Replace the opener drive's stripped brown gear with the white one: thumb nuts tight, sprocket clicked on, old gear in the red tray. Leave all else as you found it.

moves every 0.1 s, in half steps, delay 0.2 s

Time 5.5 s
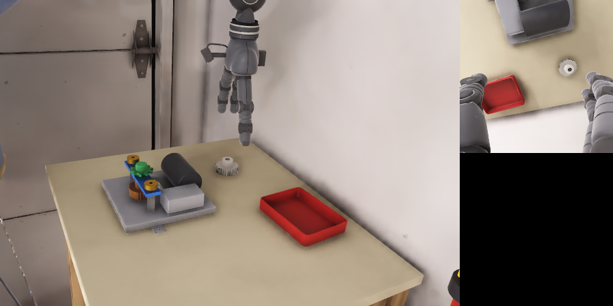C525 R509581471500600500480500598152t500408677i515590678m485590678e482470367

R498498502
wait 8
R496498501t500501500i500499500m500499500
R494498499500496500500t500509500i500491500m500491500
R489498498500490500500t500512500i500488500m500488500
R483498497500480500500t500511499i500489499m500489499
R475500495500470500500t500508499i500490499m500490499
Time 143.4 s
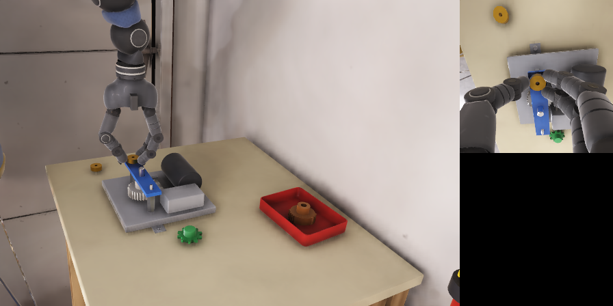C525 R452605467500600500594500534019t500478677i515519678m485519678e472456379

R498500502500504500500t500516494i500492496m500490496
R498498502500520500500t500513495m500492497
R498498502500542500500t500514495i500491497m500491497e504504497
R499498504500568500500t500516494i500489496m500490496
R499498504500588498500t500518493i500487495m500488496e507508497
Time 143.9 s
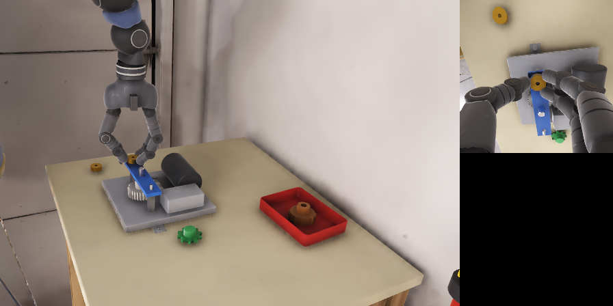C525 R452605467500600500596500529015t500480676i515518678m485517677e473456378

R501498504500594498500t500518492m500488495
R501496504498596500500i500487495e507510495
R501496504500596500500
R500498502500596500500e509510494
R500498502500596500500
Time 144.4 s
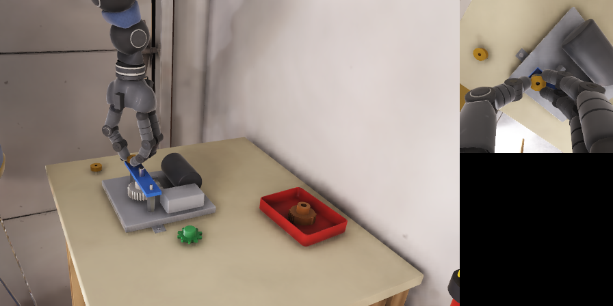C525 R452605467500600500589500455014t500480676i515517677m485516677e474458378

R502496502500596500500e507510493
R502496502500596500500
R500496502498594500500
R502496502498596500500e507510497
R502498500500596498500
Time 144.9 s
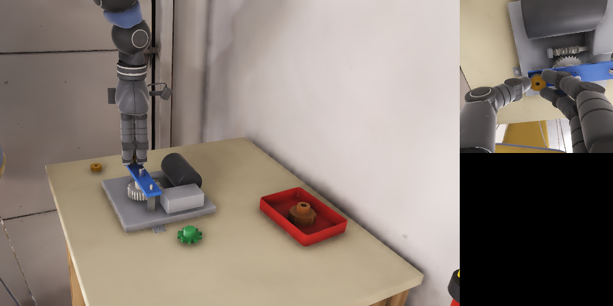C525 R453605467500600501522501402014t500480676i515517677m485516677e476461377

R500496500500596498500e507508493
R500496500498596500500
R500496500498594500500e507510493
R500496498500594500500
R500496498500596500500e506510491
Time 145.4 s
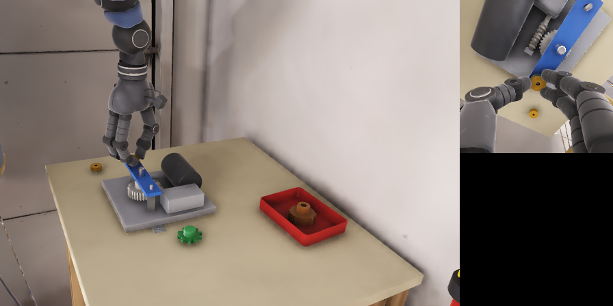C525 R453605467500600500438500422014t500481676i515517677m485517677e478463376

R500496498500596500500
R498496498498596500500e507508495
R498496498498594500500
R498496500498594500500e505510495
R496496501500594500500
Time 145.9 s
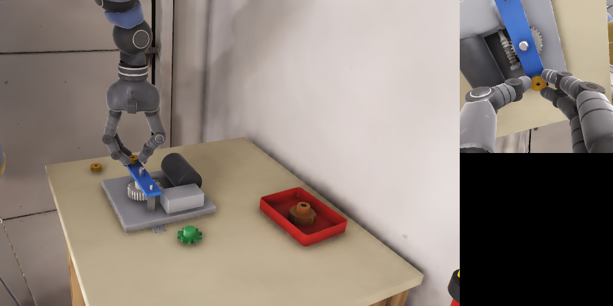C525 R454605467500600500400500499014t500481676i515517677m485517677e480465375

R496496501500590498500e507510493
R498496500500576500500
R496496501500562500500e503506495
R498496500500556500500
R496496503498556500500
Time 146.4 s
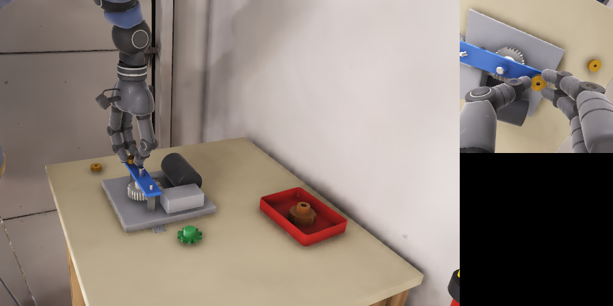C525 R453605466500600500431500572014t500481676i515517677m485517677e481468374

R498496502498556500500e503506495
R498496502500552500500
R498496502500538500500
R498498502500490500500
R498498502
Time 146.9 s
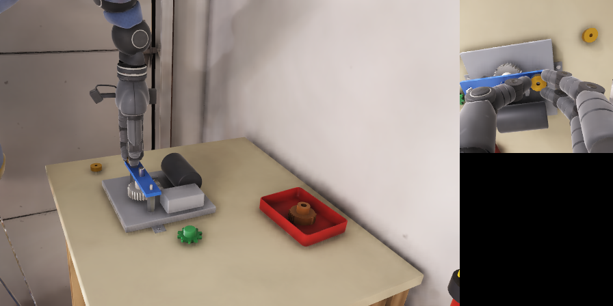C525 R453605466500600500475500597013t500481676i515517677m485518677e482469374

hold
hold
hold
R498498502500510500500e498498498
R498498502500522500500
R498498502500526498500
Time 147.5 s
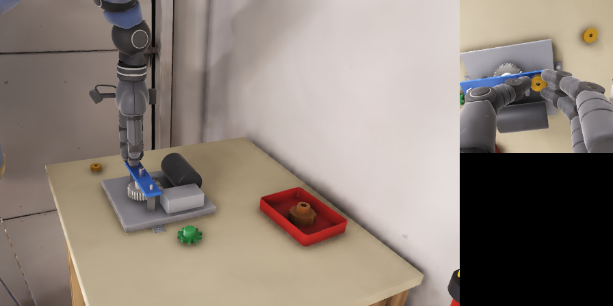C525 R453605466500600500471500596013t500481675i515517677m485518677e482469373

R498498502500526498500
R498498502500526500500
R498498502500496500500
hold
hold
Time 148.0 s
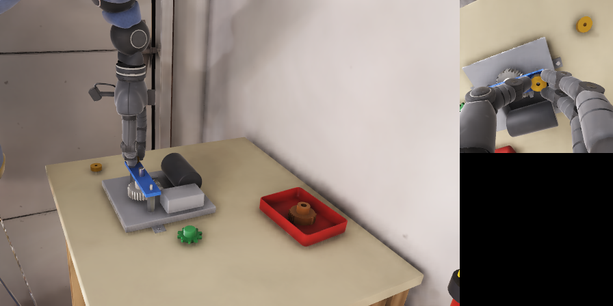C525 R453605466500600500492500600013t500481676i515516677m485518677e482469374

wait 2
Rt500512495i500490496m500489496
Rt500504499i500497499m500496499
Rt500499500i500501500m500501500
Rt500498500i500502500m500502500
R498498500t500497500i500503500m500503500
Ri500503500m500503500
R498496500
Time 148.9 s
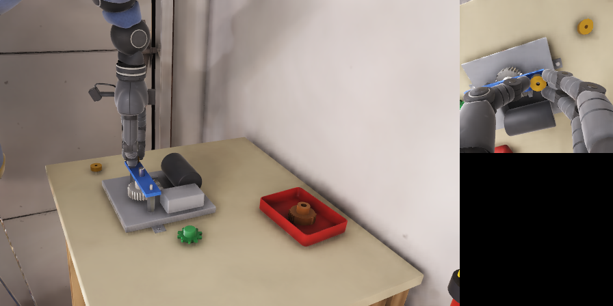C525 R453605466500600500486500599018t500479676i515518678m485520677e482469374

R498484502
R496472503500498500500e487482484
R494462503500486500500i500502500
R493462503500466500500t500499500m500501500
R486476511500436500500t500498500i500502500
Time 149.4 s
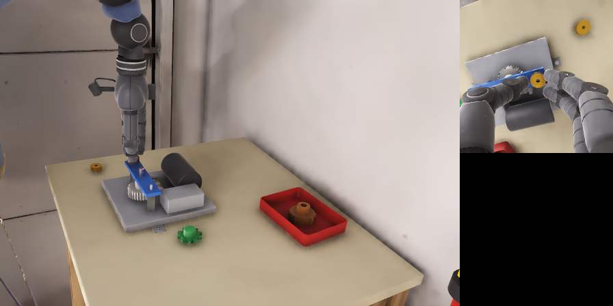C525 R453602466500600500484500599022t500477676i515521678m485522677e481467372

R477492517500410500500e493488516
R466498527500396500500i500501500e492484532
R457496532500392500500m500501500e492484542
R448498538500392500500e491486552
R443504541500392500500e491490561
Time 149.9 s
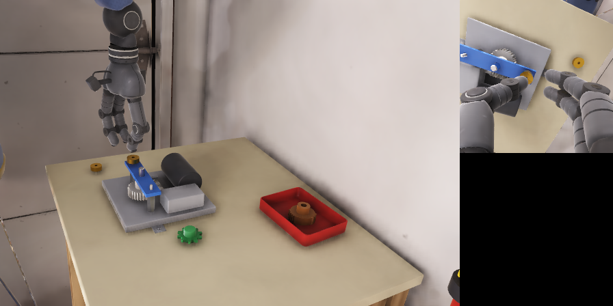C525 R447597470500600500422500562026t500475676i515523678m485523678e477462375

R441516544500392500500e495498570
R441532544502392502500e500510577
R448552538500394502500e509520582
R457564530500394500500e513530583
R468556524502404500500e512530565
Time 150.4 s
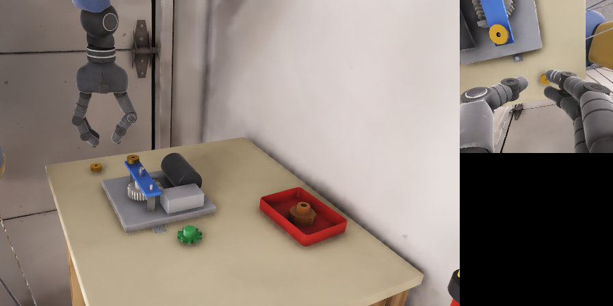C525 R432603481500600500406500466026t500475676i515524678m485524678e474459395

R475542517502420502500e510524543
R485524507502450500500
R493508503502480500500
R496500501500494500500
hold
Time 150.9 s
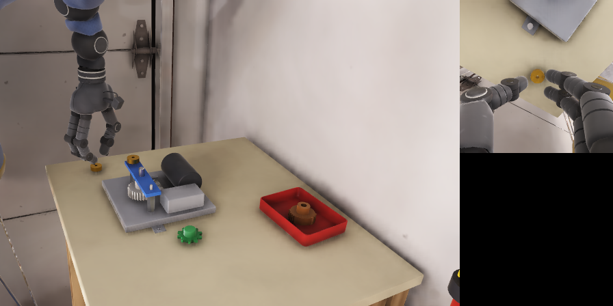C525 R426615486500600500449500414026t500475676i515524678m485524678e476465412

R498498502
hold
R498500502
R498508500
R500518502
R500528502
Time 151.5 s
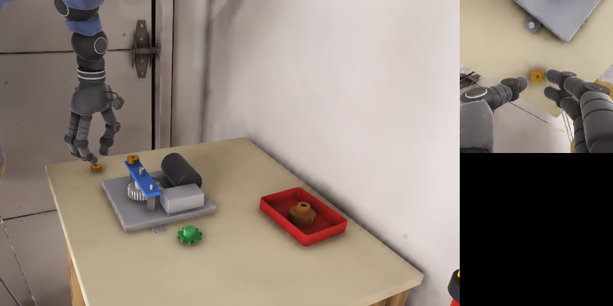C525 R426615486500600500451500413026t500475676i515524678m485524678e476465412

R498534502
R496524501
R496510501t500503500i500497500m500497500
R498502500t500504500i500496500m500496500
Ri500496500
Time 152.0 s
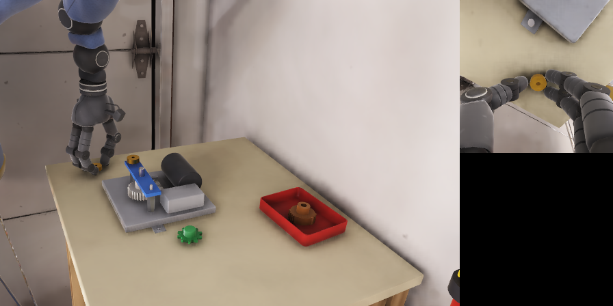C525 R426622486500600500451500413026t500475676i515524678m485524678e479471416

Rt500504500i500496500m500496500
Rt500499500i500496500m500496500
Ri500499500m500501500
Rt500504499i500498499m500498499
Rt500509497i500496498m500495498
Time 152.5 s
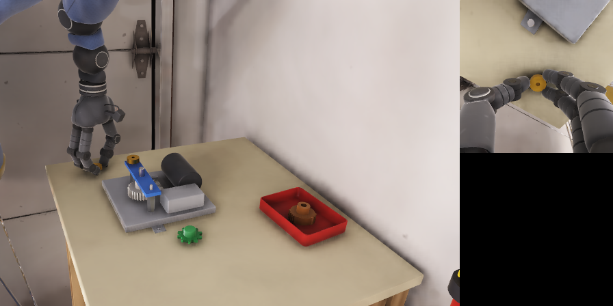C525 R426622486500600500451500413019t500478676i515519678m485520678e479471416

Rt500513496i500493498m500492498
R496496503t500510496m500492497
R498484500500498500500i500493498m500491497
R503468495500490500500t500509497i500492497e493476471
R520444476500464500500e486458434
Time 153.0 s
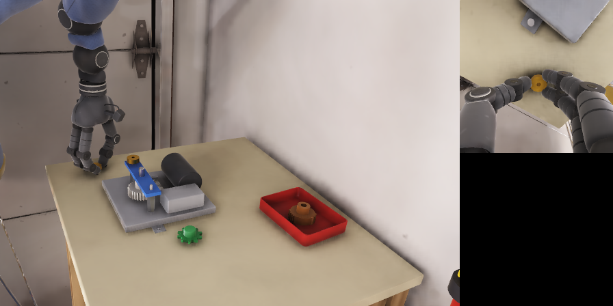C525 R426622486500600500451500413015t500481675i515518678m485520678e479471416

R535424459500440500500e483448395
R547424446500428500500e481452377
R552432441500426500500e481462377
R554442441500426500500e482472383
R554456441500426500500e484482393
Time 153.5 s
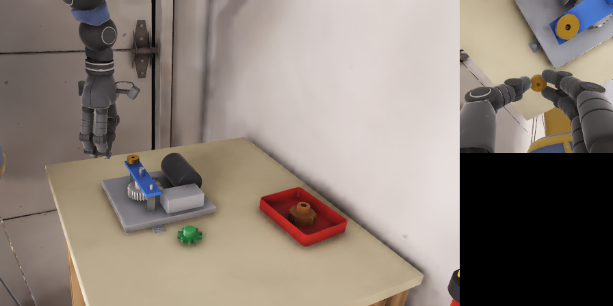C525 R435606476500600501494501400015t500481676i515517677m485519678e475460396

R552468441498426498500e486490405
R552478439498428498500e487498411
R552488441500428498500e491506416
R554496439500428498500e493510420
R552502441498426498500e495512428
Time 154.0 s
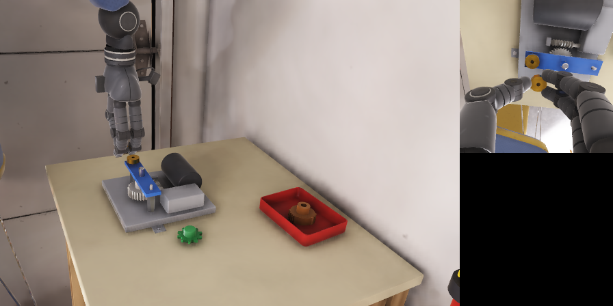C525 R450597459499600500559501419015t500481676i515517677m485519678e470455368

R549508444498424498500e498516435
R547512446500426498500e497518440
R540514454500434498500e499518449
R530518466500448498500e504518467
R515514483498468498500
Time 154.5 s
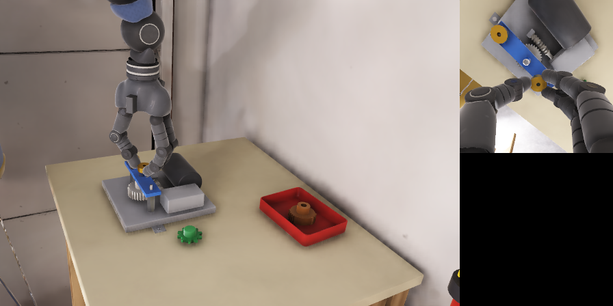C525 R464599443500600501597500474015t500481676i515517677m485519678e469459348

hold
hold
R496496501500500500500
hold
hold
